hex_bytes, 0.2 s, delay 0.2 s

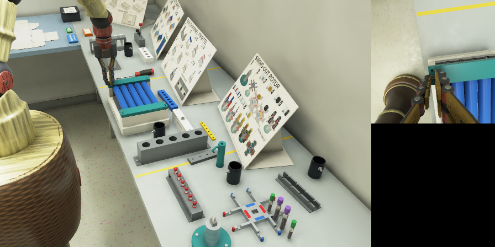R -317 762 1364, 1 100 0, 95 -1 30, 8. Base. Camera 886, 2 59 81, 100 -3 0

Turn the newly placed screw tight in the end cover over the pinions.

803819805802808437E52800800800
